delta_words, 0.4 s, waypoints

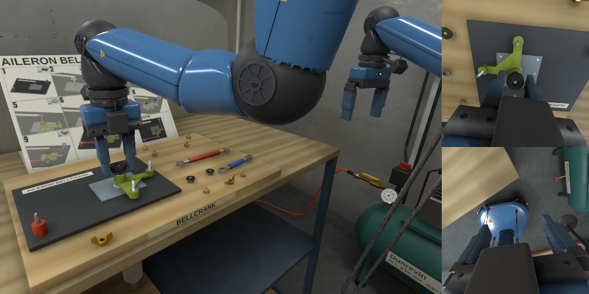R 386 177 706, 0 100 0, 94 0 35, 94. L -198 231 475, 0 100 0, -81 0 -59, 37. Camera 308, 1 37 93, 100 -2 0

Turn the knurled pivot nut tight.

L up 1 ccw 6 close 37
